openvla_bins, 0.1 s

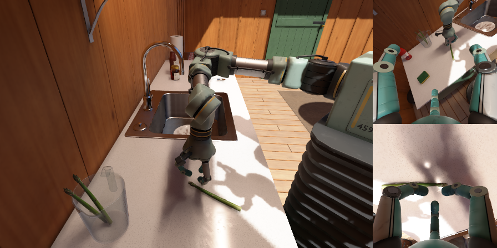R 33 164 654, -4 88 47, -40 -45 80, 30, tips 0 -23 132, 20 11 132, -20 11 132. L 314 32 288, -80 20 57, 37 -58 73, 142, tips 0 82 147, 71 -41 147, -71 -41 147. Camera 540, 0 -85 -52

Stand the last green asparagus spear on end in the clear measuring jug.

128 136 133 128 128 128 55 128 127 128 129 128 129 127 128 129 128 128 128 128 128 128 255 128 128 128 128 128 128 128 128 128
